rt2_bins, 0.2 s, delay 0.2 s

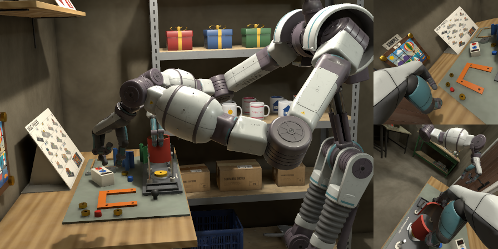R 644 -94 185, 0 1 -100, 3 100 1, 86, tips 22 4 154, 34 112 155, 9 109 155. L 794 293 219, 0 0 -100, -90 44 0, 14, tips 21 -34 153, 23 -83 155, 9 -54 92. Base. Camera 656 1652 623, -7 -97 -22, -100 8 -3

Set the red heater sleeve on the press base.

0 128 128 122 128 128 128 102 128 128 128 128 128 128 128 128 128 128 128 128 128 128 128 224 128 128 128 128 128 128 128 128 128 128 128 128
